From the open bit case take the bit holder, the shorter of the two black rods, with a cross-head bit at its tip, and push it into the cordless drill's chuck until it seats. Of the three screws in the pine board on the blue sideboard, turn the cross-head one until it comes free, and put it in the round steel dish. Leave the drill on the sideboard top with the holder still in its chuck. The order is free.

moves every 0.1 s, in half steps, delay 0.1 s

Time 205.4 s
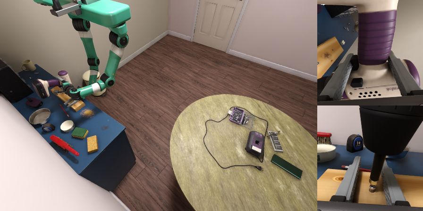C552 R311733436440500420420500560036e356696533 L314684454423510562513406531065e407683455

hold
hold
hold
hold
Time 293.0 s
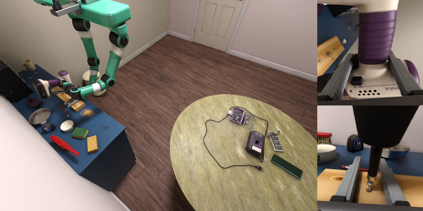C552 R311733436440500420420500560036e356696533 L317683452423512562511406532065e408684455

hold
hold
hold
hold
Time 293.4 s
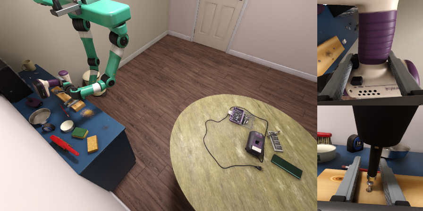C552 R311733436440500420420500560036e356696533 L317683452423513562511406532065e408684455

hold
hold
hold
hold
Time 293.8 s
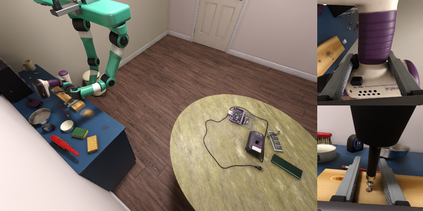C552 R311733436440500420420500560036e356696533 L317683452422512562511406533065e408684455

hold
hold
hold
hold
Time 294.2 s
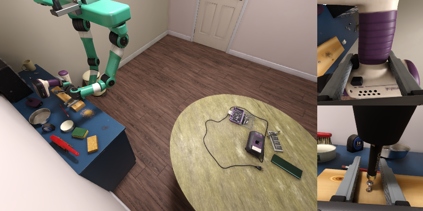C552 R311733436440500420420500560036e356696533 L317683452423512562511406533065e408684455

hold
hold
L505532503
hold
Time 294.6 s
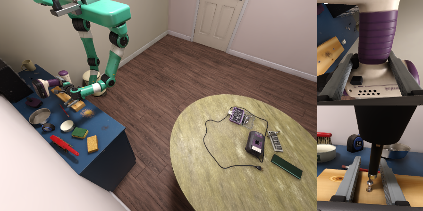C552 R311733436440500420420500560036e356696533 L317683452423513562511406532064e408684455

hold
hold
hold
hold
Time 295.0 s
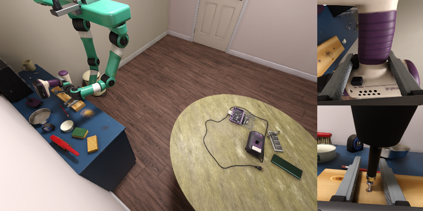C552 R311733436440500420420500560036e356696533 L317683452423512562511406532065e408683455

hold
hold
hold
hold
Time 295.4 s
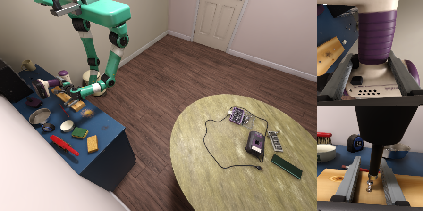C552 R311733436440500420420500560036e356696533 L317683452423512562511406532065e408683455

hold
hold
hold
hold
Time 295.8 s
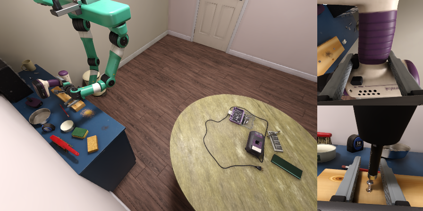C552 R311733436440500420420500560036e356696533 L317683452422512562511406532065e408683455

hold
hold
hold
hold
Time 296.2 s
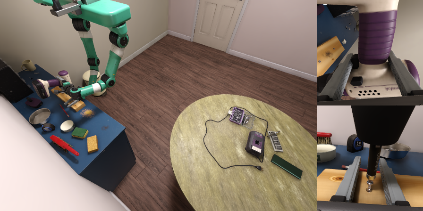C552 R311733436440500420420500560036e356696533 L317683452423512562511406532065e408683455

hold
hold
hold
hold
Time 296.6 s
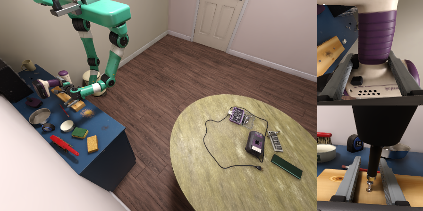C552 R311733436440500420420500560036e356696533 L317683452423512562511406532064e408683454

hold
hold
hold
hold
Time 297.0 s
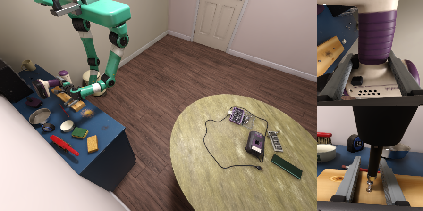C552 R311733436440500420420500560036e356696533 L317683452423512562511406532065e408683455

hold
hold
hold
hold
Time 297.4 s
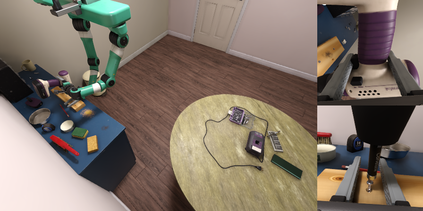C552 R311733436440500420420500560036e356696533 L317683452423512562511406532064e408683455

hold
hold
hold
hold
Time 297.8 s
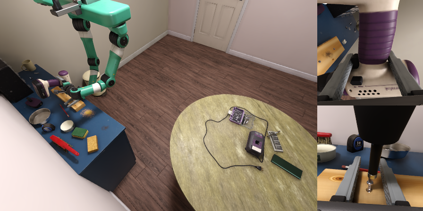C552 R311733436440500420420500560036e356696533 L317683452423513562511406532065e408683455

hold
hold
hold
hold
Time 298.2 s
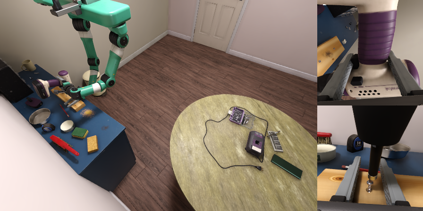C552 R311733436440500420420500560036e356696533 L317683452422512562511406533065e408683455

hold
hold
hold
hold
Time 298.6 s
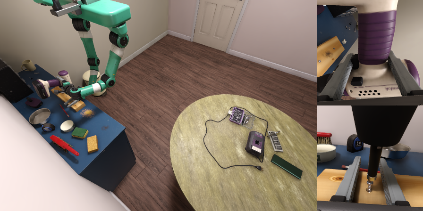C552 R311733436440500420420500560036e356696533 L317683452422512562511406532065e408683455

hold
hold
hold
hold
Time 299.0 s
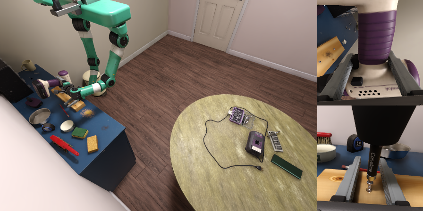C552 R311733436440500420420500560036e356696533 L317683452423512562511406532065e408683455

hold
hold
hold
hold
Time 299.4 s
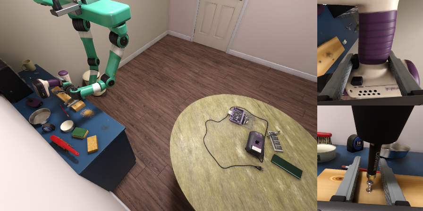C552 R311733436440500420420500560036e356696533 L317683452423513562511406532065e408683454

hold
hold
hold
hold
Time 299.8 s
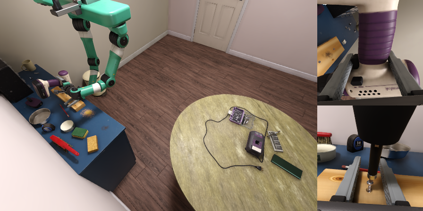C552 R311733436440501420420500560036e356696533 L317683452423512562511406532064e408683455

hold
hold
hold
hold
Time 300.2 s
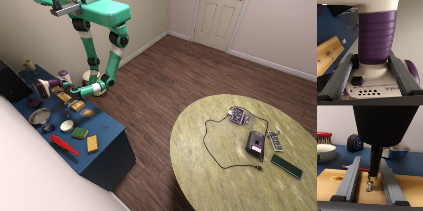C552 R311733436440501420420500560036e356696533 L317683452422512562511406532064e408683455

hold
hold
hold
hold
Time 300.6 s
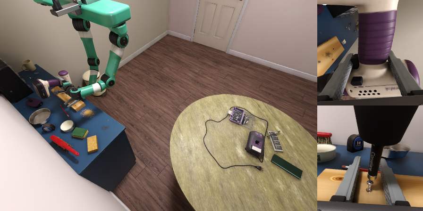C552 R311733436440501420420500560036e356696533 L317683452423512562511406532065e408683455

hold
hold
hold
hold
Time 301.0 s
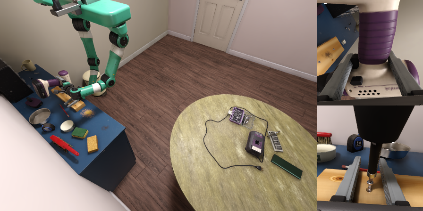C552 R311733436440500420420500560036e356696533 L317683452423512562511406532065e408683454

hold
hold
hold
hold
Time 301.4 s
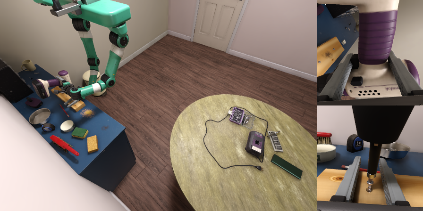C552 R311733436440500420420500560036e356696533 L317683452423512562511406532065e408683455

hold
hold
hold
hold
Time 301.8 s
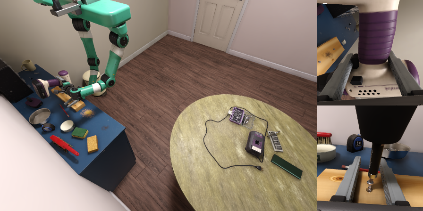C552 R311733436440500420420500560036e356696533 L317683452423512562511406532065e408683454

hold
hold
hold
hold
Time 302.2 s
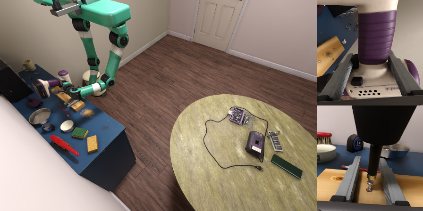C552 R311733436440500420420500560036e356696533 L317683452423512562511406532065e408683455

hold
hold
hold
hold
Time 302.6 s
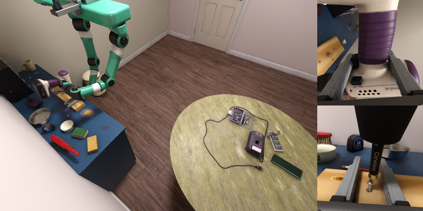C552 R311733436440500420420500560036e356696533 L317683452423512562511406532065e408683454

hold
hold
hold
hold
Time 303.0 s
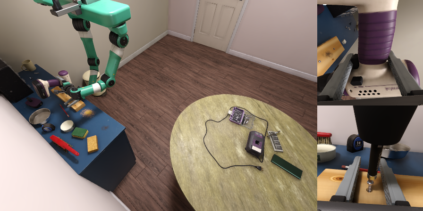C552 R311733436440500420420500560036e356696533 L317683452423512562511406532065e408683455

hold
hold
hold
hold
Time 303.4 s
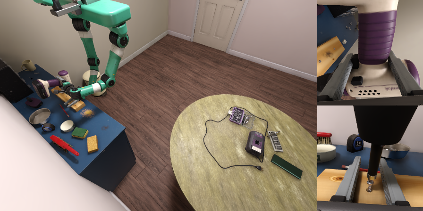C552 R311733436440500420420500560036e356696533 L317683452423513562511406532065e408683455

hold
hold
hold
hold
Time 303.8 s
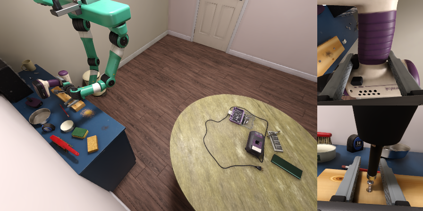C552 R311733436440500420420500560036e356696533 L317683452422513562511406533065e408683455

hold
hold
hold
hold
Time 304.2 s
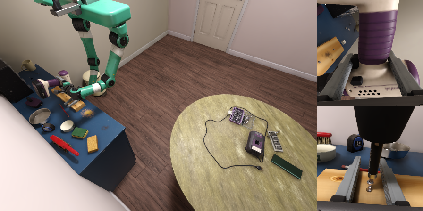C552 R311733436440500420420500560036e356696533 L317683452423512562511406532065e408683454

hold
hold
hold
hold
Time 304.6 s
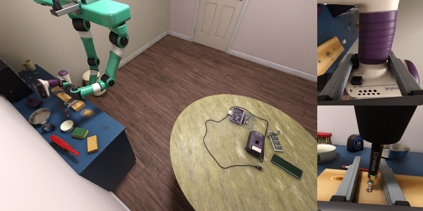C552 R311733436440500420420500560036e356696533 L317683452423512562511406532064e408683454

hold
L504532505
hold
L503532508
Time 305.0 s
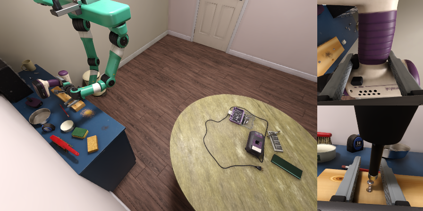C552 R311733436440500420420500560036e356696533 L317683452422512562511406532065e408684455

hold
hold
hold
hold
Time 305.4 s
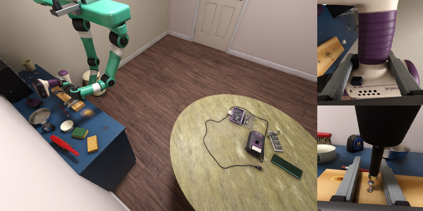C552 R311733435440500420420500560036e356696532 L317683452422512562511406533065e408684455

hold
hold
hold
hold
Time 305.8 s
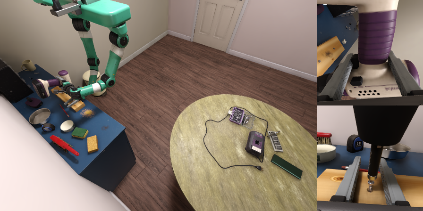C552 R311733436440500420420500560036e356696532 L317683452423512562511406532065e408684455

hold
hold
hold
hold
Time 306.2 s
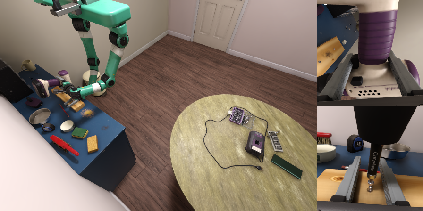C552 R311733436440500420420500560036e356696532 L317683453423513562511406533065e408684455

hold
hold
hold
hold
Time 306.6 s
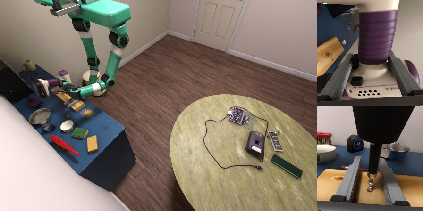C552 R311733436440500420420500560036e356696532 L317683453423512562511406532065e408684455

hold
hold
hold
hold
